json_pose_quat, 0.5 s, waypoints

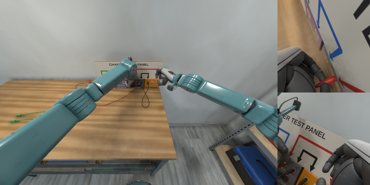R 652 -113 129, 40 46 -80, 83 19 52, 6, tips 18 32 106, 18 62 108, 6 44 74. L 706 10 59, 48 -62 -61, 1 -70 72, 0, tips 17 -38 105, 18 -57 108, 6 -45 63. Base. Head 0 43. Camera 167 0 475, 73 0 -68, 0 -100 0
{"right": {"position": [0.652, -0.113, 0.129], "rotation": [0.030, 0.553, 0.770, 0.318], "gripper": 0.006, "thumb": [0.018, 0.032, 0.106], "index": [0.018, 0.062, 0.108], "middle": [0.006, 0.044, 0.074]}, "left": {"position": [0.706, 0.010, 0.059], "rotation": [0.375, 0.893, 0.102, 0.228], "gripper": 0.000, "thumb": [0.017, -0.038, 0.105], "index": [0.018, -0.057, 0.108], "middle": [0.006, -0.045, 0.063]}, "base": [0.000, 0.000, 0.000], "head": [0.000, 0.750]}

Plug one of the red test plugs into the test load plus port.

{"right": {"position": [0.653, -0.114, 0.129], "rotation": [0.030, 0.553, 0.770, 0.317], "thumb": [0.017, 0.032, 0.106]}, "left": {"position": [0.703, 0.010, 0.059], "rotation": [0.375, 0.892, 0.100, 0.231], "thumb": [0.022, -0.062, 0.087], "index": [0.025, -0.031, 0.087]}}
